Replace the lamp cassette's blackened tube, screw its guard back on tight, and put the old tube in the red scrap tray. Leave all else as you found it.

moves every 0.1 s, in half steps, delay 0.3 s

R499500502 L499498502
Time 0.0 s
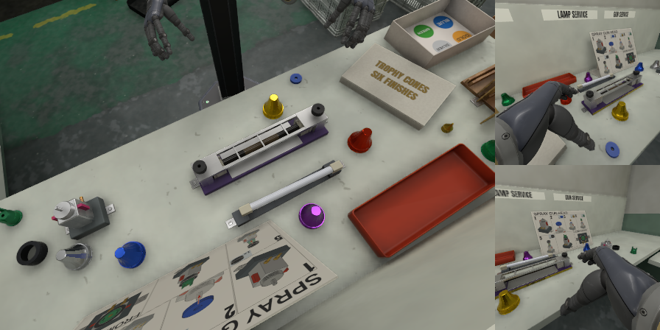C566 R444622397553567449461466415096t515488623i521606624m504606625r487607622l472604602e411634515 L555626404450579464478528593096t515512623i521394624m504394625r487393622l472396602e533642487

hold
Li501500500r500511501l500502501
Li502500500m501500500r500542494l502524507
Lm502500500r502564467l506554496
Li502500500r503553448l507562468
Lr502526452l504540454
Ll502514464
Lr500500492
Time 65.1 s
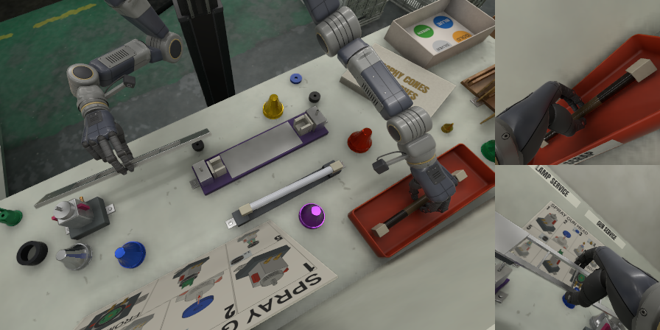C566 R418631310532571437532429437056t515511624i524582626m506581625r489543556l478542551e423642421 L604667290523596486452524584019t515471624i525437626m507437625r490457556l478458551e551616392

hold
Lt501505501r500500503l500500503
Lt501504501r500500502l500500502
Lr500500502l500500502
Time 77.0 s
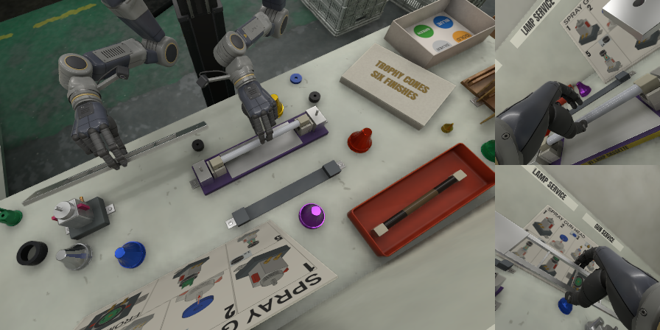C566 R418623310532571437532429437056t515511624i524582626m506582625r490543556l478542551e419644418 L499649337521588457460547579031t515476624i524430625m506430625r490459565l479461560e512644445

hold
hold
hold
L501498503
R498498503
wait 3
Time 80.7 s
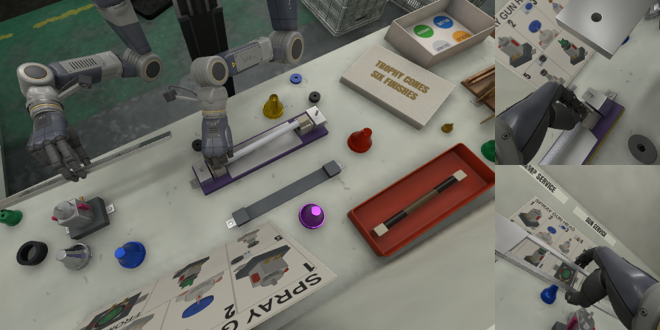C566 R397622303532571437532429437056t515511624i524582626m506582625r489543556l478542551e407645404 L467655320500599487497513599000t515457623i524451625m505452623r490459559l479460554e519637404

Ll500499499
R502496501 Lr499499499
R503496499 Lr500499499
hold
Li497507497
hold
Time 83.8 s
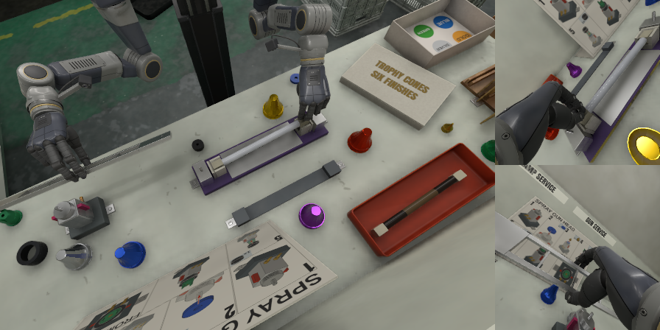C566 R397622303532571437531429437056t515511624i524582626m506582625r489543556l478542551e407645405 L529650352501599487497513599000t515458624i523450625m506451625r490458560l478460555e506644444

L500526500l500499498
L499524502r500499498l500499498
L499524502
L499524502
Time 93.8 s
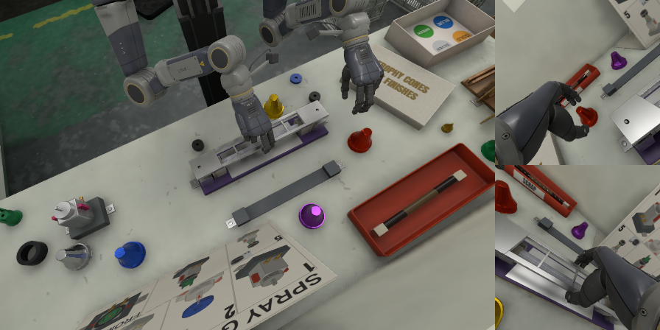C566 R498650335502600498545497411056t515511624i524582626m506582625r489543556l478542551e417637373 L560638353507597475472526593050t515486624i523421625m507421625r490460566l479461560e515645437

R498510503
R498514503
R498516503t501512499i499495499m500494499
R499512502t500504500i500498500m500498500
R499506502t500499500i500501500m500501500
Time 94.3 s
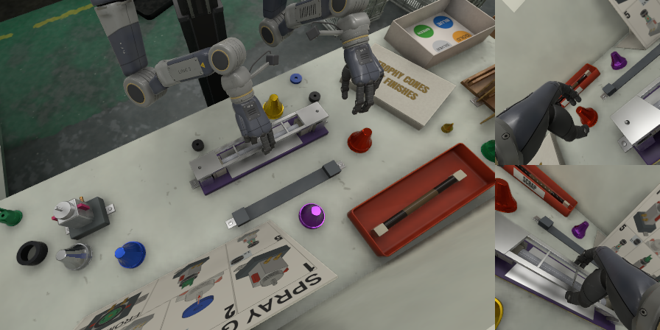C566 R498652335502600498545497411056t515511624i524582626m506582625r489543556l478542551e416637375 L560638353507597475472526593050t515486624i523421625m507421625r490460566l479461560e515645437

Rt500498500i500502500m500502500
Rt500497500i500503500m500503500
Rt500496500i500504500m500504500
Rt500493500i500506500m500506500r500500503l501498502
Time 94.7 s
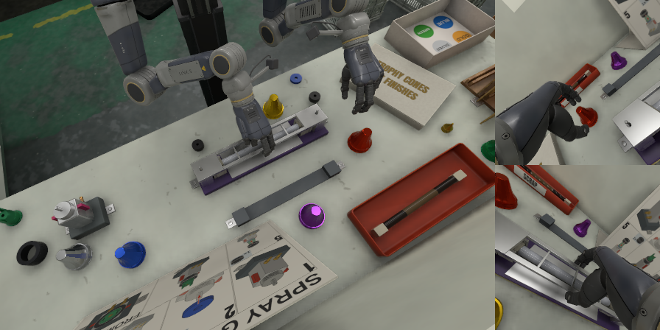C566 R499655335503600498545497411058t515510624i524584626m507584625r489543556l478542551e415638376 L560638353507597475472526593050t515486624i523421625m507421625r490460566l479461560e515645437

R499484502t500495500r500499504l500499503
R494464501r500498507l501498506 L498498503
R481450504500496500500r500499504 L493502514502498501500
R461448507500490500500t500505500i500497500m500496500r500499506l501499505 L484506528505496503500
R433464510502486501500t500511500i500489500m500489500 L476508542509494504500
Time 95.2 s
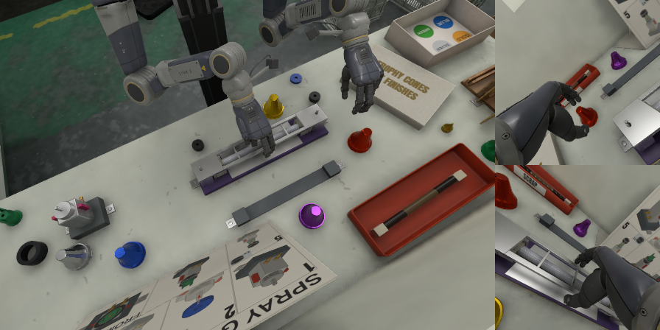C566 R499654335503600498545497411071t515504624i524590626m507590625r490542558l478540553e416638375 L560638353507597475472526593050t515486624i523421625m507421625r490460566l479461560e515645437

R412484512502480501500t500506500 L471510553512490503500
R405492515500478500500t500505500i500497500m500495500e449524567 L466514559515490506500
R405494515499478502500t499500500i500500499e461522575 L463516564517490507500
R404498512501478503500t500505500i500499500m500498500r500500499e478518585 L464518567517488507500
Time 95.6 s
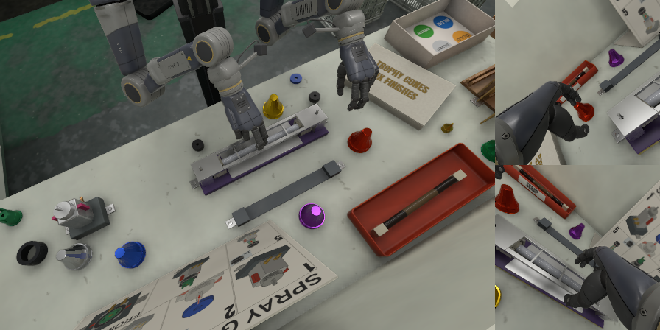C566 R491644336502600499550498414064t515507624i524587626m507586625r490541565l479539559e413638376 L558640358506598479469522593050t515486624i523421625m507421625r490460566l479461560e511645439

R407506512501478503500t500502500i500497500m500498500r501500500 L465520566515488506500
R412522512501476503500t501504500i500498500m500497500 L469532556514490505500e429480526
R419538512501476503500t501509499i500495499m500495499r500500498l500500498 L476548546514492505500e427476525
R433552510501480503500t500501500i500499500m500501500r500500501l500500501 L486556527
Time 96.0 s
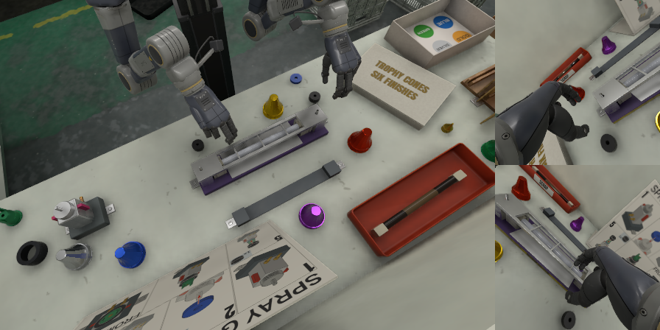C566 R470643339502600499564498423054t515512624i524582625m507581625r490540566l479539559e404643393 L550644372503600491461509591050t515486624i523421625m507421625r490460566l479461560e500644444

R451560508499484504500m500502500l500500501 L495556511
R473556504499490504500 L499546504
R492544502i500501500m500501500 L499534502
R499524502t500499500 L499520502
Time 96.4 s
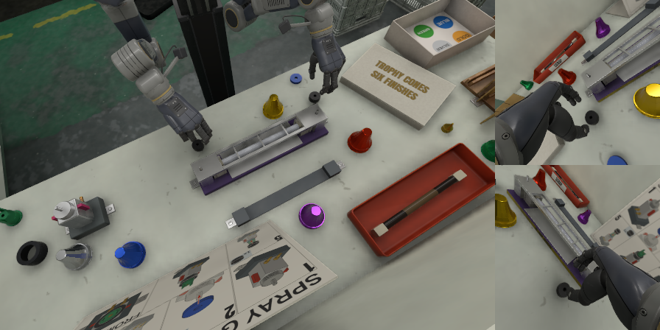C566 R452651341502600500576499435043t516519624i524577625m507576625r490540565l479539558e411644415 L544653382500600500455500589050t515486624i523421625m507421625r490460566l479461560e484638450

R499508502
R499500502
hold
hold
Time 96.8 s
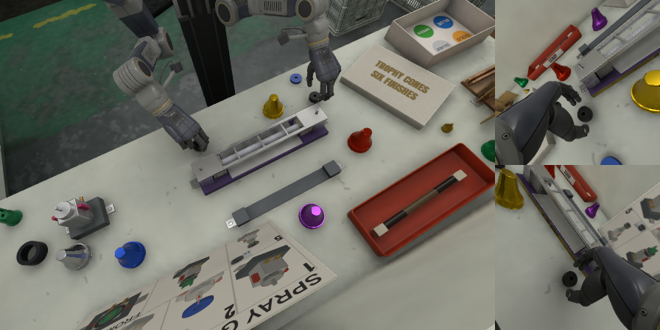C566 R449660341500600500579500438049t515515624i524579625m507579625r490540567l479539560e416643423 L544661382500600500455500589050t515486624i523421625m507421625r490460566l479461560e479636453

hold
hold
R501498503
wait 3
R502514501t500505500i500495500m500495500 L500514500t500495500i500505500m500505500
R503528499 L500526500
R502528501t500505500i500495500m500495500 L499524502t500495500
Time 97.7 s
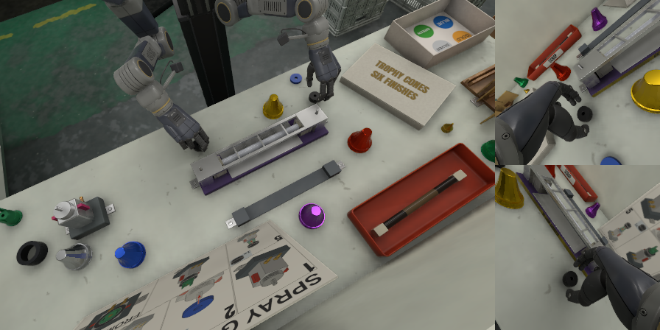C566 R449660341500600500578500438049t515515624i524579625m507579625r490540567l479539560e416643423 L544661382500600500455500589050t515486624i523421625m507421625r490460566l479461560e479636453

R499520502t500504500i500495500m500495500 L499516502t500496500i500504500m500505500
Rt500504500i500495500m500495500 L499508502t500496500i500504500m500505500
R499502502i500495500m500495500 Lt500496500i500504500
Rt500504500i500495500m500495500 Lt500496500i500504500m500505500
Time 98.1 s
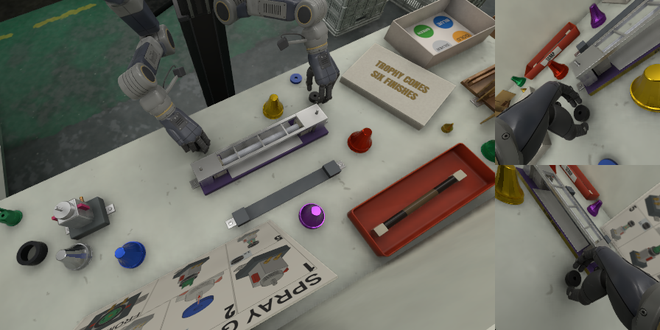C566 R450665341500600500578500438040t515519624i524575625m507575625r490540567l479539560e417642425 L544665382500600500455500589041t515482624i523426625m507426625r490460566l479461560e478635453

Rt500504500i500495500m500495500 Lt500496500i500504500m500505500
Rt500499500i500497500m499500500 Lt500501500i500504500m499500500
R501498503t500507499i500497499m500497499r500500499l500500499 L501496503i500505500m500499500
R501488503t501516496i499494498m500494497r500500497l501500497 L501482503t500494499i500501500m500503499
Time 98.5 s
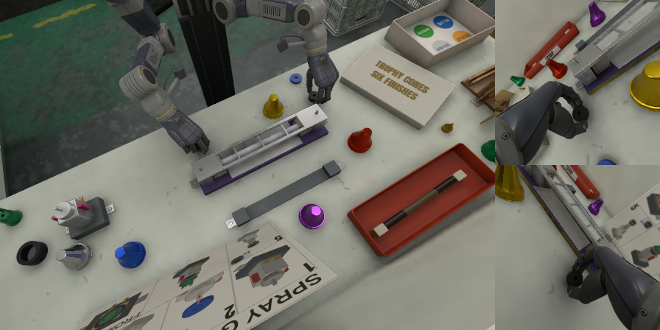C566 R449666341500600500578500438032t515522624i524569625m507569625r490540567l479539560e417642426 L544666382500600500455500589033t515478625i523430625m507430625r490460566l479461560e477635454

R499474502t501519495i499493498m500492497 L499462502t501485497i500503499m500507498r500500498l500500498
R499460502t501514497i499494499m500494498r500500497 L499436502r500500497l501500497
R499450502t501514497i499493498m500492498r500500497l501500497 L500418500t501485497i499506498m499507498
R500438500t501514497i499492498 L498414489500504500500r500500497l501499497
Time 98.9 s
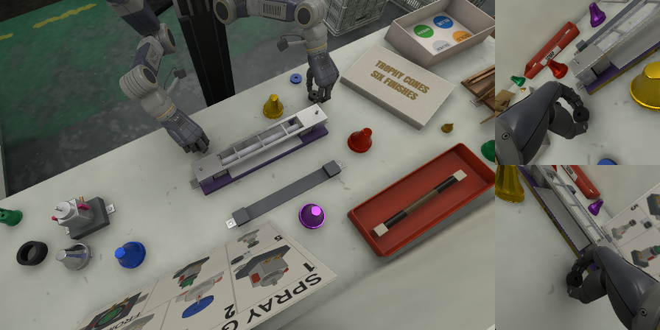C566 R450665341500600500578500438030t515523624i524567625m506568625r490541565l479539559e417642425 L544665382500600500455500589032t515479625i524433626m506431625r490460566l479461560e478635454

R501430498t501515497r499500497 L498422479502508501500t501484496i499507498m500509497r500500497
R505430489501498498500t501516496r499500497l500500498 L496448471502520501500t502482495i499508498m500510497l501500498
R508438474501496498500l500500498 L493474464499532502500t502480495i499509498r500500497l500500498
R510458454500490500500t501517496i498492498m499491497r500501497l500500498 L492490458499536502500t501483496i499507498m500509497l500500498
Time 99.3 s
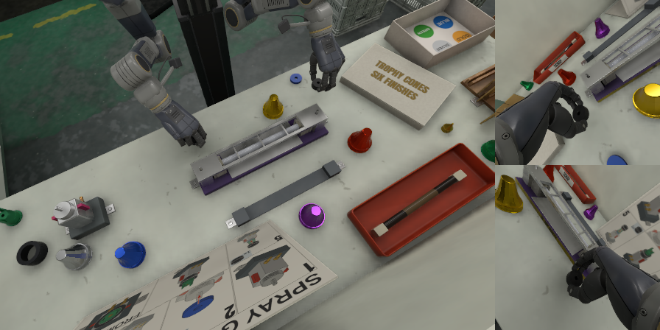C566 R449655341500600500578500438028t515524624i524567625m507568625r491540562l480539555e413644418 L544649381500600499456501590029t515476624i524433625m506432625r490460563l479461557e489640450

R513480439500486500500t501518496i498491498l500501498 L490496454500536500500t501486497i499506499m500508498r500500497l500500498
R518492432500486500500r500501498 L490498452500536500500l500499498
R518496432500486500500t502520494i499490497m500490496r500501498e473474423 L492498451500538500500r499499498
R516498438498488499500r500501499l500501499e479474435 L494500452499536502500m499508497
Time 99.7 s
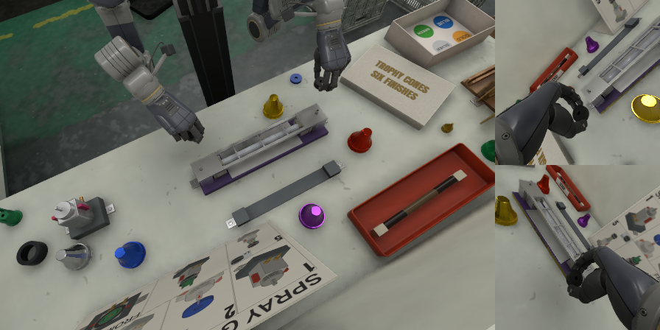C566 R451642335500600500581500441028t515524624i524567625m506568625r490540559l479539553e403644397 L543641373500600500475500597028t515476624i524433625m506432625r491460559l479460554e507644441

R513500449499490497500t501520494 L493500457497532501500
R510508468499494497500r500501499 L493508471498522499500t501484496i499507498m499509496r500499499l500499499
R503514485498496499500 L494514484500512500500t501486497i499506498m500508497
R498512496 L496512495499506502500r500498499
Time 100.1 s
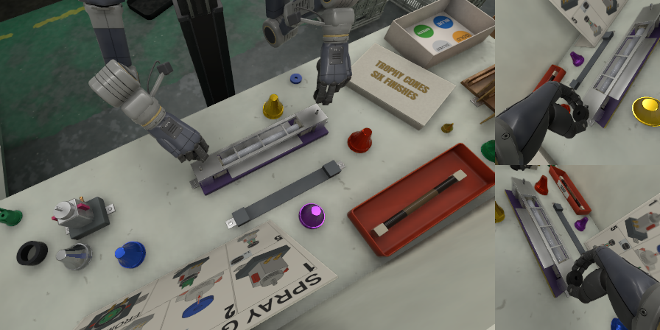C566 R455641320499600500586501450028t516524624i524567625m506567625r490542557l479540551e397638379 L542641362500600501503499600029t515476624i524433625m506432626r490459557l479459552e519644435

hold
R499500502
hold
hold
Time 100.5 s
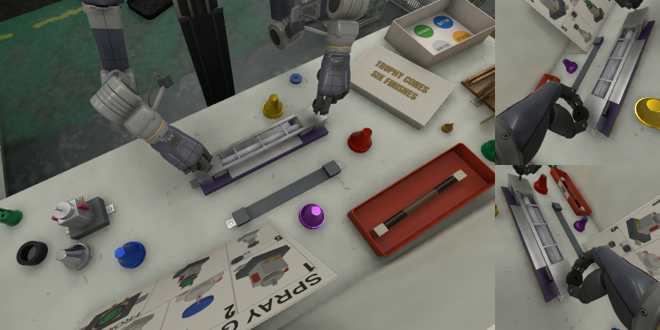C566 R456643315500600500588500453028t516524624i524567625m506567625r490542556l478541551e397637376 L540644357499600500515500599029t515476624i523433625m506432625r490458556l478458551e522644433

hold
hold
L501498503
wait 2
L501500503
hold
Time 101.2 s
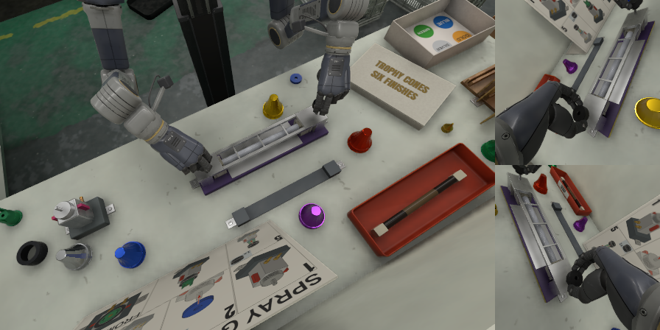C566 R456644315500600500588500453028t516524624i524567625m506567625r490542556l478541551e397637376 L541644357499600500515500599029t515476624i523433625m506432625r490457556l478458551e522644433

L499500502
R502502501 L498500499
R503504499 L499502497500498500500
R503506499500492500500 L501504498500488500500
R500506500500482500500 L500506500500472500500
R499504502500466500500 L499506502500448500500
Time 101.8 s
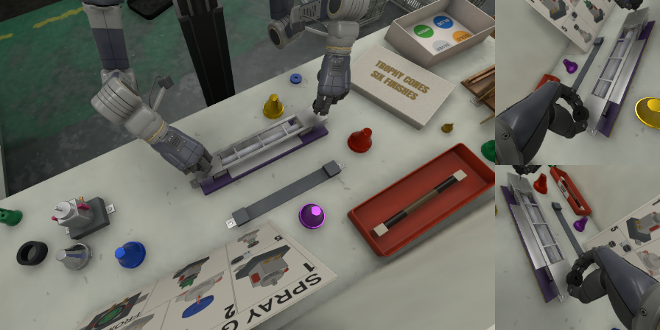C566 R457644315500600500588500453028t516524624i524567625m506567625r490542556l478541551e397637376 L541644357499600500514500599029t515476624i523433625m506432625r490457556l478458551e522644433

R499504502500452500500 L498504503501428498500
R499504502500440500500 L499504504501410498500t500485496
R499504502500434500500 L501504503500400500500t500483496i499507499m500509497
R501504503500438500500 L501506503500406500500t500481495i499508498m500510496
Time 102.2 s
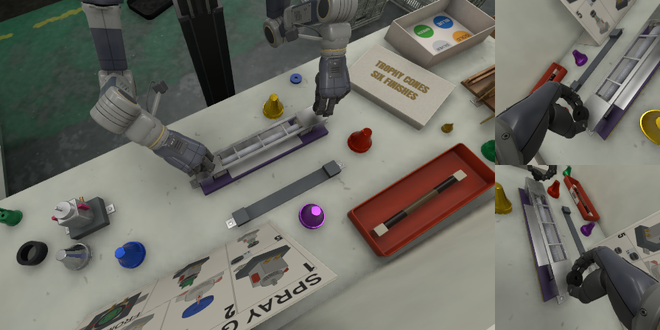C566 R457645315500600500597500475028t516524624i524567625m506567625r490542556l478541551e396635372 L541646357499600500478500598029t515476624i523433625m506432625r490457556l478458551e516645436

R502504504498450499500 L502504504500422500500t501480495i499509498m500511496
R501502503498472499500 L502502504498452499500e525498478
R499500504500490500500
L502498504t501483496i499507498m499509497
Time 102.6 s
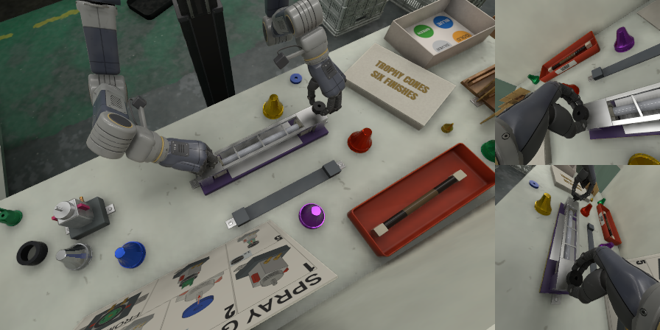C566 R457646315500600500599500516028t516524624i524567625m506567625r490542556l478541551e395630365 L541647357499600500426499567028t515476624i523433625m506432625r490457556l478458551e516645436

Lt501486497i499506499m499508498
R501500503500502500500 L501500503502502501500
R501504503500510500500 L501504503502510501500m500508497
R501508503500522500500 L501510503500522500500i499506498
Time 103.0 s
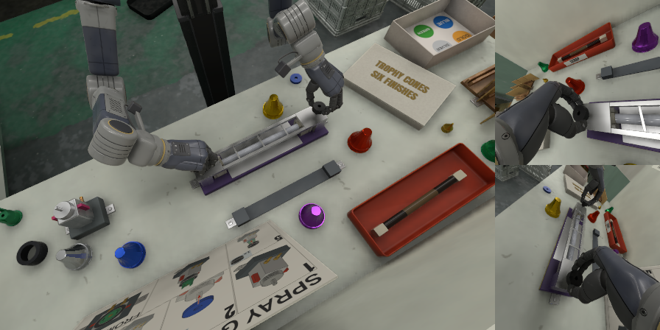C566 R457647315500600500597500524028t516524624i524567625m506567625r490542556l478541551e395629362 L541647357500600499417500556028t515476624i524433625m506432625r490457556l478458551e519645433

R501506503500542500500 L501508503500542500500
R501504503500564500500 L501502506500562500500t499485496i499507498
R502504501500586500500 L499502504500580500500t499483495i499508498m500509497
R500502500500602500500 L501502503500590500500t498482495i499510498m500510497
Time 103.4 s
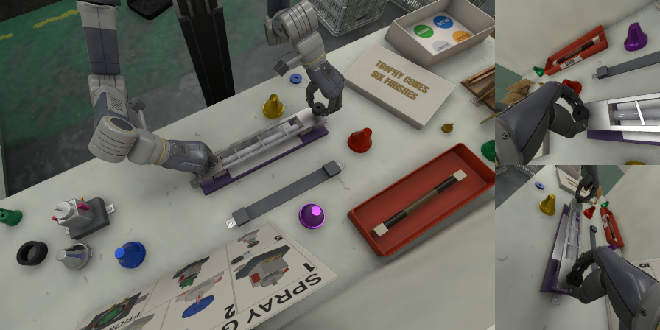C566 R457648315500600500600500507027t515524624i524566625m506567625r490542556l478541551e395632367 L541648357499600500428500570029t517476625i523432625m506432625r490457556l478458551e516645436

R499502502500610500500 L501502503500594500500t498481495i499511497
R499504502500612500500 L501502503500596500500t498482495m499511496
R499504502502614501500e526512533 L499502504499598502500
R498502503501614503500 L499502504499598502500
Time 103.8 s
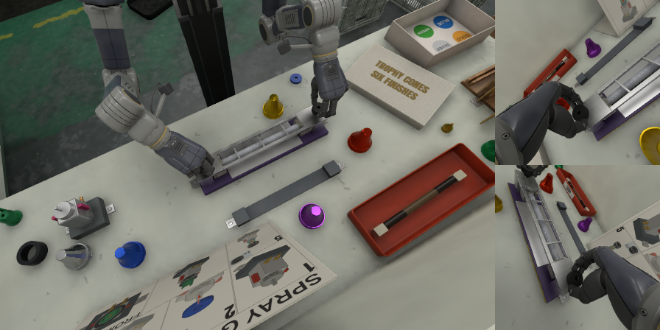C566 R457648315500600500586500449027t515524624i524566625m506567625r490542556l478541551e398638378 L541648357500600501475499597028t516475624i524432625m507432625r490457556l478458551e514645438

R498502503501612503500 L499502504500596500500
R497504505499608502500t501515497i498493499m500492498l500501500 L499500504500592500500t500486497i499507499m500508498
R497502505499586502500t500505499i499497499m500497499l500501500 L499500504499576502500t500495499i500502499m500503499e565478472
R497502505500560500500t500499500i500501500m500501500l500499500 L499500504499556502500t500501500i500499500m500499500
